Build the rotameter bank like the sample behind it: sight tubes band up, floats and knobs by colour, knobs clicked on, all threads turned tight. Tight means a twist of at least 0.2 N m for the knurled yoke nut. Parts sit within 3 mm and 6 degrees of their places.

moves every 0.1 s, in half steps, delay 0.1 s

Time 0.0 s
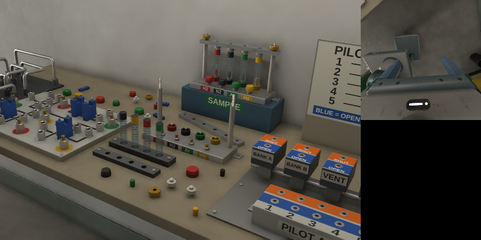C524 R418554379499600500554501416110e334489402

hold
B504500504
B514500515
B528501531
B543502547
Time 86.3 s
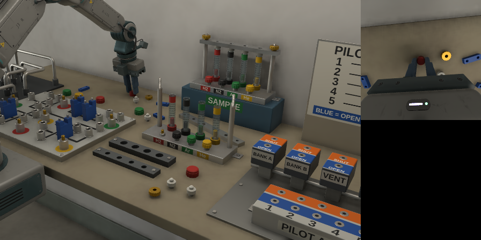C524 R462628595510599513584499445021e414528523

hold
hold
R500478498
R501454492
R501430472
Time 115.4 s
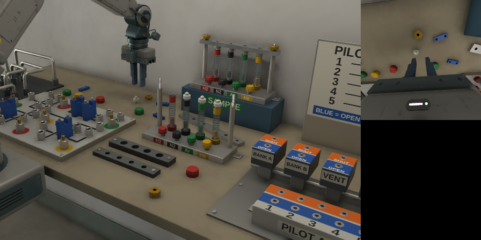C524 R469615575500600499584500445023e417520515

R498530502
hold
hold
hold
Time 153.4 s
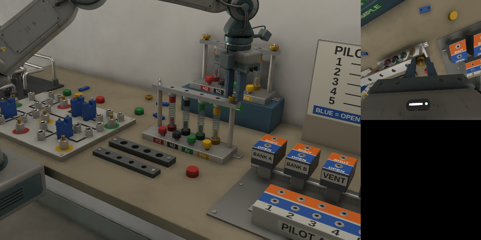C524 R539592488500600500554500416025e452524480

R498502498500618500500
R498502498500618500500
R498502498500620500500
R498502498500620502500
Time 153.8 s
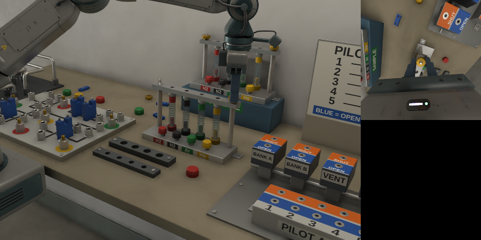C524 R539592488500600499484499401025e451525485

R498502498500620500500
R498502498500620500500
R498502498500620500500e499516524
R498502500500620500500
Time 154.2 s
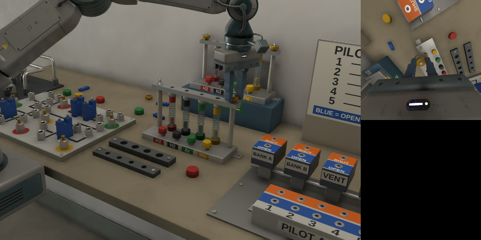C524 R539592488499600499411499454025e451528488

R498502500500620500500
R498502500500618500500
R498502500500618500500
R500502500500620500500
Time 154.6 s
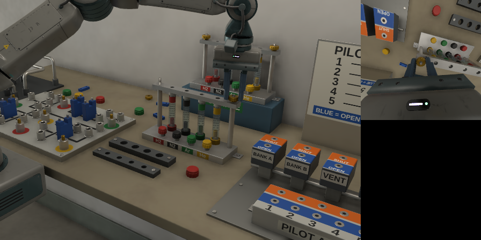C524 R538592488499600499406499534025e451531493

R500502500500620500500
R500502500500618500500e501520522
R500502500500608500500
R500502500500592500500
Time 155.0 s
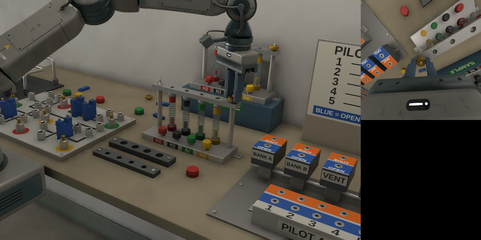C524 R538592488499600500452500588025e451534496

R500502500500556500500
R500502498500524500500
hold
hold
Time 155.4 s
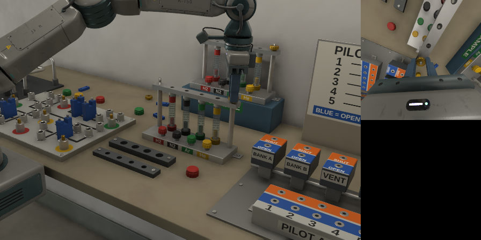C524 R538592488499600500504500600025e451535498

R500502498500498500511
hold
hold
hold
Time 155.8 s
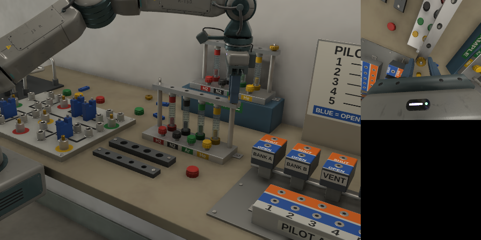C524 R538592488499600500504500600036e451536498

R500500502500494500500
R500500500500466500500
R500498500500432500500
R500498498500404500500
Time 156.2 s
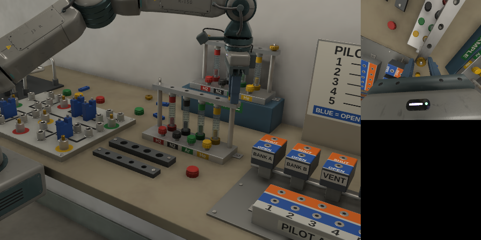C524 R538592488499600500496500600036e451535498

R502498500500388500500
R500500500500382500500e498488486
R500500500500380500500
R500500500500380500500
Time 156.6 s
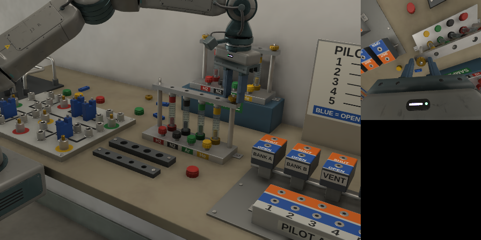C524 R538592488499600499430500572036e451532494

R502498500500380500500
R500500500500380500500
R500498500500382500500
R500500500500382500500
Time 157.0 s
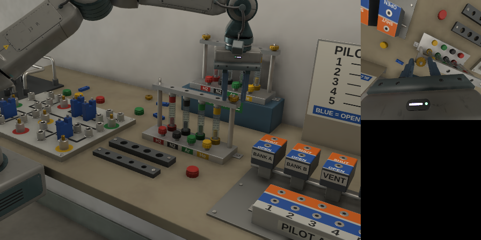C524 R539592488499600499400499497036e451529491

R502500500500380500500e502490484
R500500500500380500500
R500500500500380500500
R500500500500380500500
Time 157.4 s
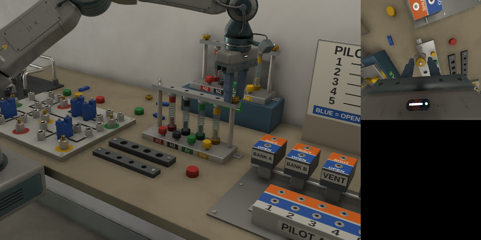C524 R539592488500600499435499424036e451527487

R500500500500380500500
R500500502500380500500
R500498500500382500500
R500498502500382500500
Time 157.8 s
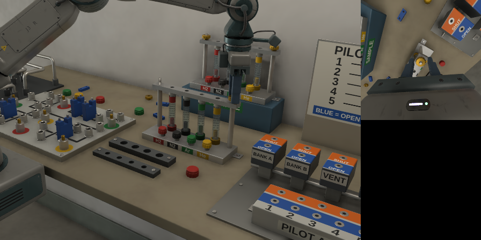C524 R539592488500600500512500401036e451525482

R498500500498380500500
R498500500498380500500e502496486
R498500500500380500500
R500500500500382500500
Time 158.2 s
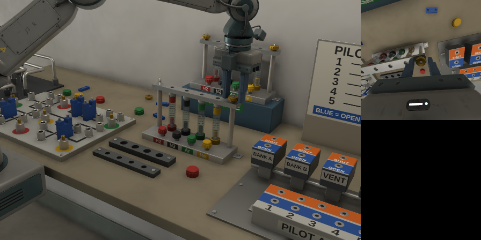C524 R538592488500600499582500442036e452523478

R500500500500380500500
R500500500500380500500
R498500500500380500500
R498500500500382500500
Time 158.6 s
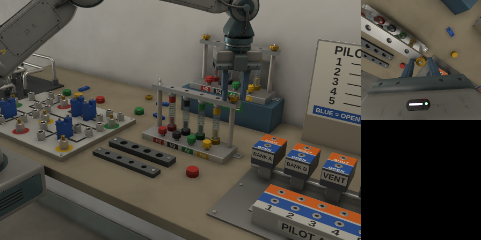C524 R538592488499600500598501521036e453522474

R500500500500380500500
R500500500500380500500
R500500498500382500500
R498500498500392500500
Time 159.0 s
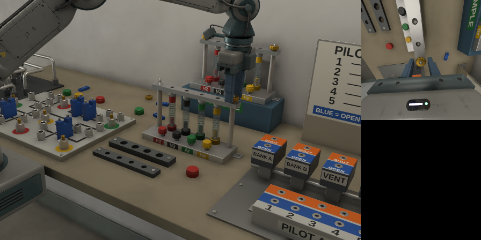C524 R538592488499600499559501581036e454522469

R500500500500408500500
R500500500500444500500
R500500500500478500464
hold
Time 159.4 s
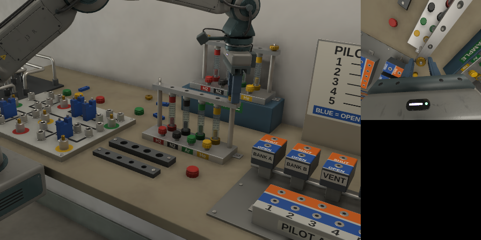C524 R538592488499600499490501600036e455522465

hold
hold
hold
hold
R500500500500534500500
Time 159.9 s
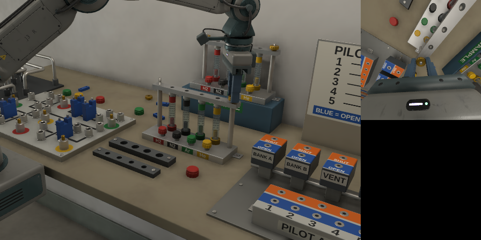C524 R538592488499600499489501599025e455522465

R500500500500572500500e494498519
R500500500500600500500
R500500500500612500500
R500500500500618500500
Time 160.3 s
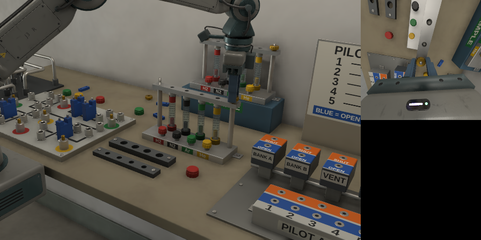C524 R538592488499600499538501592025e454522468

R500500500500620500500
R500500500500620500500
R500500500500620500500
R500500498500618500500
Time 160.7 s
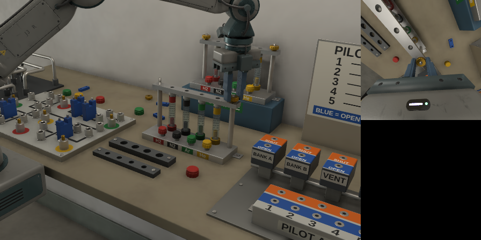C524 R538592488499600500594501534025e453522472

R500500498500618500500
R500500498500620500500
R500500498500620500500e495506529
R500500498500620500500
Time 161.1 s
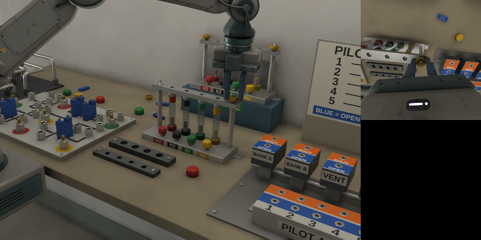C524 R539592488500600500589500454025e452523476

R500500498500620500500
R500500498500620500500
R498500498500620500500
R498500498500620500500
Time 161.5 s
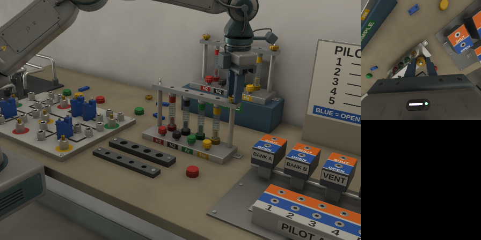C524 R539592488500600500536500407025e452524481

R498500498500620502500
R498500498500620502500
R498500498500620500500
R498500498500620500500
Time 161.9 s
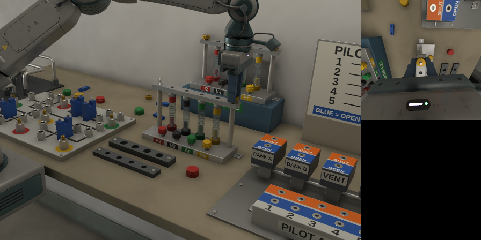C524 R539592488500600499446499416025e451526485

R498500498500618500500e499516526
R498500498500618500500
R498500498500620500500
R498500500500620500500
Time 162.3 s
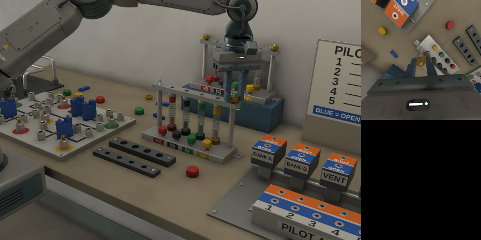C524 R539592488499600499402499483025e451529490

R498500500500620500500
R498500500500620500500
R498500500500620500500
R500500500500620500500
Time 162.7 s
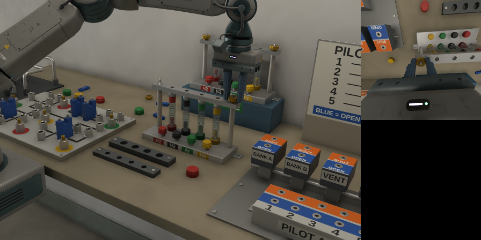C524 R538592488499600500415500553025e451531494

R500500500500618500500e502520520
R500500500500608500500
R500500500500592500500
R500500498500560500500
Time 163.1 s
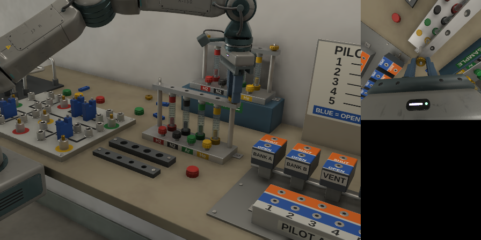C524 R538592488499600500478500598026e451535497

hold
hold
hold
R500500498500502500510
hold
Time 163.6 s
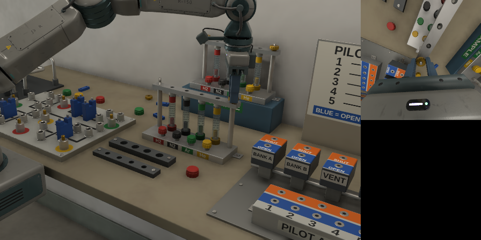C524 R538592488499600500503500600025e451535498

hold
hold
R500500502500480500500
R500500502500446500500
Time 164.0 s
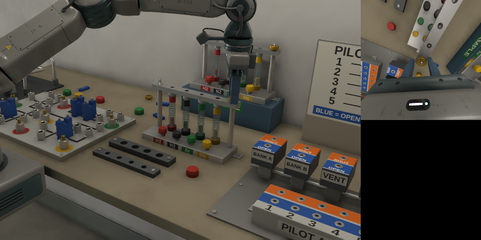C524 R538592488499600500504500600035e451535498

R500500500500420500500
R500500498500412500500
R500498500500430500500
R500498500500462500500
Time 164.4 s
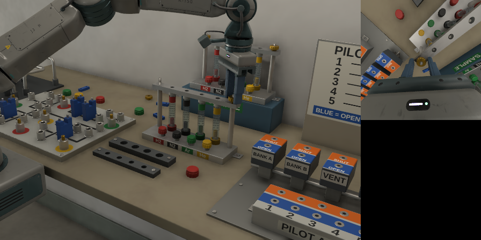C524 R538592488499600500459500591035e451534496

R500500500500488500464
hold
hold
hold
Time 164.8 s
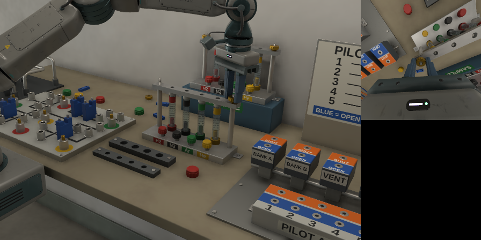C524 R538592488499600500444500583026e451533495

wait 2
R500500500500518500500e499508510
R500500500500532500500
R500500500500530500500
hold
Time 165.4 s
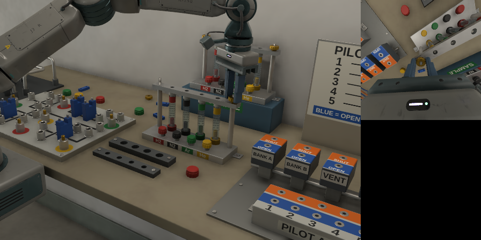C524 R538592488499600500450499586026e451534496

hold
hold
R500500500500514500500
R500500500500528500500
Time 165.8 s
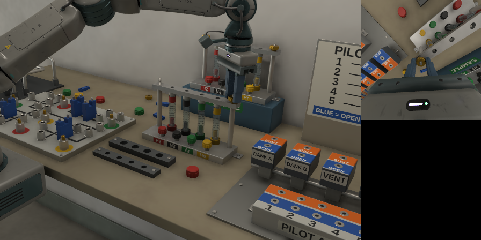C524 R538592488499600500458499591025e451534496

R500500500500536500500
R500500500500534500500
R500500498500524500500
hold
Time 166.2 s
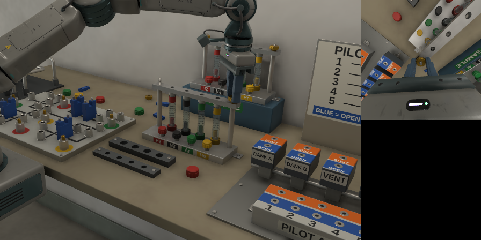C524 R538592488499600500477500597025e451535497

hold
R500500498500502500510
hold
R500496500
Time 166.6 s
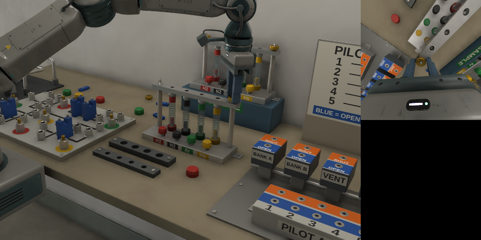C524 R538592488499600500481500598035e451535497

R498476502
R495454509500498500500
R480446533500490500500
R465456559500478500500
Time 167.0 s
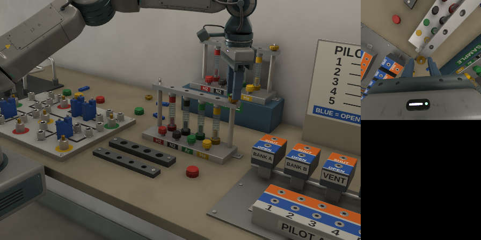C524 R538589488499600500481500598035e451533496

R460480567500444500500
R463498561500412500504
R460516565500394500500
R451526580500392500500e453480532
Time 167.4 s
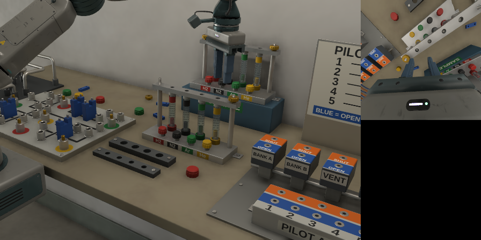C524 R531583500499600500448500585038e444528500

R443532594500392500500
R443534596500394500500
R443532596500396500500
R441532596500396500500
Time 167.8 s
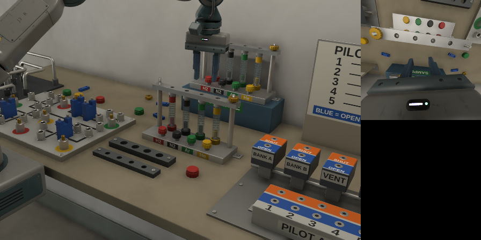C524 R522588515499600500407499536039e434524506

R441532598500396500500
R443534596500396500500
R443534596500396500500
R443534596500396500500
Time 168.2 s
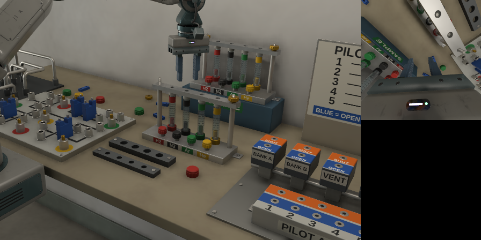C524 R509595536499600499410499456039e427522510

R441532596500396500500
R443532596500396500500e483514524
R441532598500396500500e485518528
R443534596500396500500e489522527
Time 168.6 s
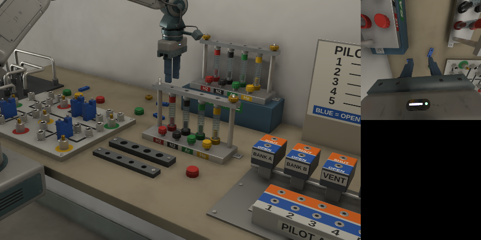C524 R497602555500600499462499407039e423523514

R445532591500394502500
R451530580500394502500
R462528565502394502500
R468528552502402500500
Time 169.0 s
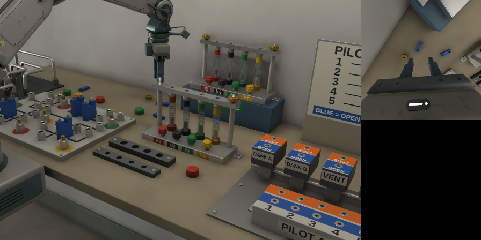C524 R486609574500600498534499406039e422528519

R468544552502438500500
R465562559500474500500
R473568544
R488554520
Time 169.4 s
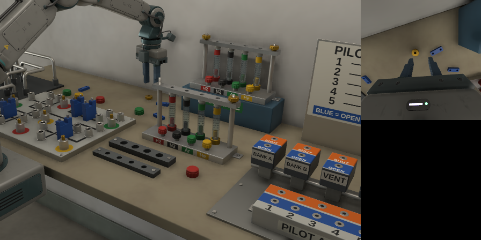C524 R480615583500600499572500431039e422534523

R498530502
hold
hold
R500498500
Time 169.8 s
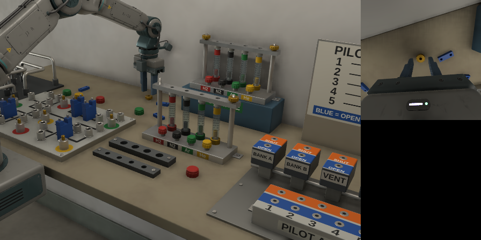C524 R477625587500600499573499432039e422538526

hold
R500506500
R500516500
R500524500
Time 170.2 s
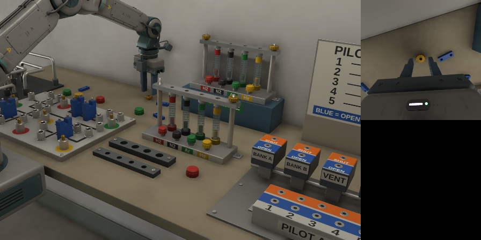C524 R477625587500600499573499432039e423538526

R500526500
R500520500
hold
hold
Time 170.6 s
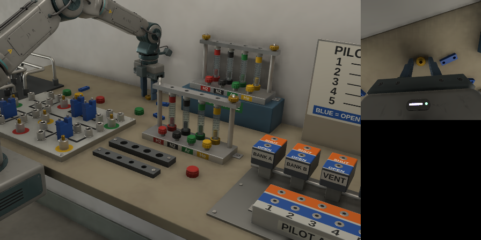C524 R477630587500600499573499432039e423540527

hold
R500498500500500500461
hold
hold
hold
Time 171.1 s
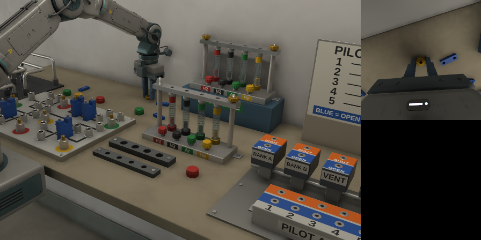C524 R477630587500600499573499432026e423540527

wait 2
R500478498
R501454494
R504426479
R507414461500496500500
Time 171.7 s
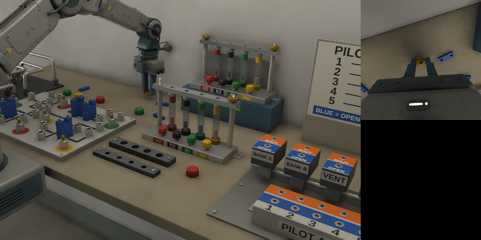C524 R478624587500600499573499432025e423538526

R510422452500472500500
R510440448500442500500
R510458448498416500500
R509462442498402500500e504454453
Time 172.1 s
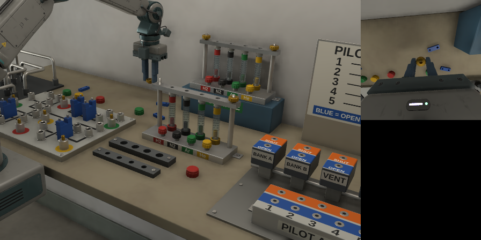C524 R479610577500600499588500453025e422526518

R511460428500396500500
R514456418500394500500
R517454409500392500500
R517456407498392500500
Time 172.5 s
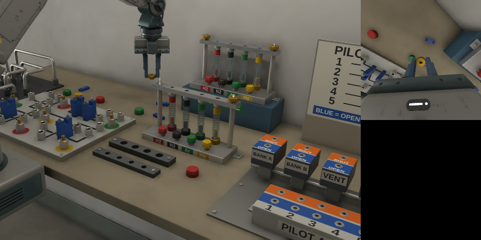C524 R481603565500600499599500514025e423516506

R515456406498392500500
R515454406500394500500
R515454408500394500500
R516458412500394500500
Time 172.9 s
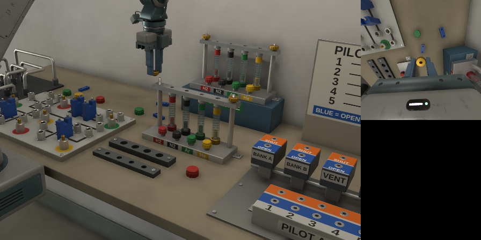C524 R485593544500600499556500583025e424506490

R515464422498392500500
R514468432498394500500
R513474438500408500500
R511480440500428500500
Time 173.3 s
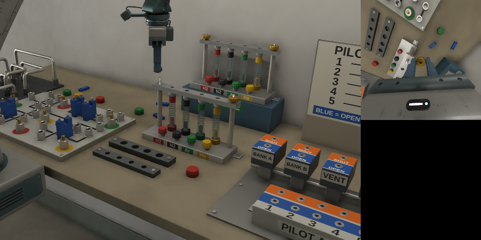C524 R488587530500600499495501600025e423501477

R508494449500458500500
R506508465
R502512484
hold
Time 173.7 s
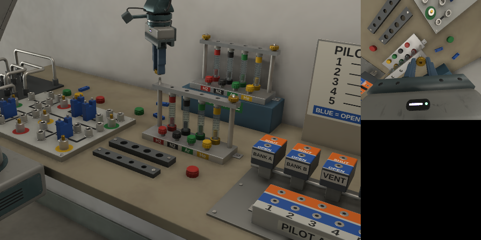C524 R489586520500600499462500593025e422499471

hold
hold
R500502500500494500500
R500506500500488500500
R500514500500486500500
